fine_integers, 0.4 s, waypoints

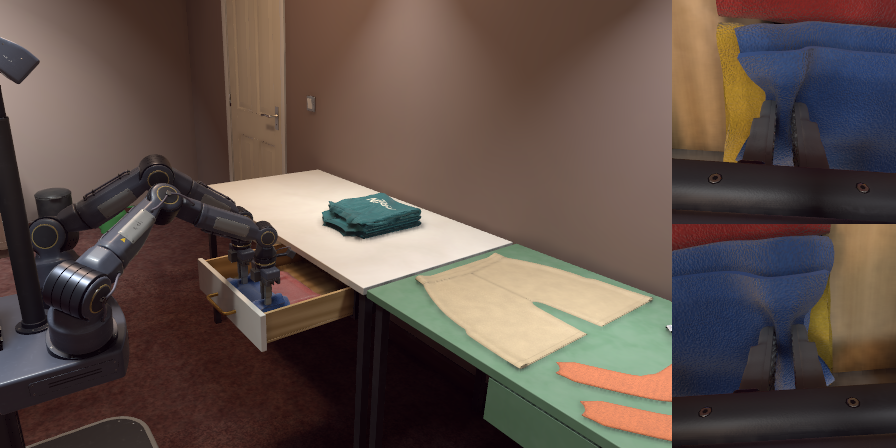R 601 -63 709, 0 0 -100, 0 -100 0, 12. L 601 113 708, 0 1 -100, 0 -100 -1, 12. Base. Camera -54 -1399 1491, 53 78 -33, 83 -56 2
60059,-6323,70909,-31375,77,-46,1238,60124,11347,70811,-31362,6,-34,1210,0,0,0

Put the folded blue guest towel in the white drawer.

60106,-6397,70541,-31387,91,-47,656,60122,11439,70499,-31346,7,-32,698,-7,-7,-1
